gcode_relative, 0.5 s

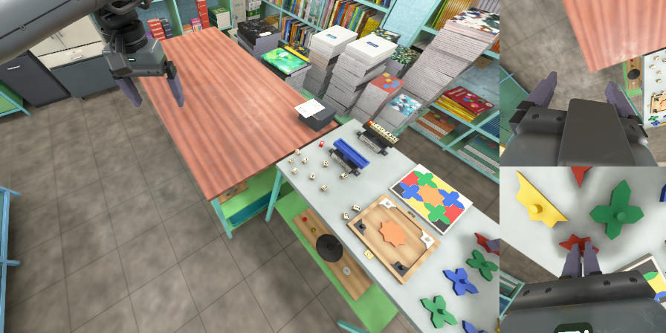R 308 -751 823, 0 0 -100, -4 100 0, 11. L 604 214 1128, 0 0 -100, 0 -100 0, 94. Base. Camera 229 -1 1417, 53 -1 -85, -2 -100 0

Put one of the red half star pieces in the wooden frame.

T1 G91 G1 X0.3 Y0.6 Z15.4 A0.1 B-0.1 C0.5 S0.5
